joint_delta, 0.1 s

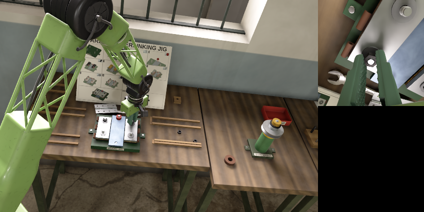R joints -5 28 121 0 31 95, 696 60 45, 0 0 -100, -100 0 0, 16. Torso joints 539. Base. Camera 17 -529 1003, 60 42 -68, 67 -73 15

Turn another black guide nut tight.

R500500500501500709484 B500500500
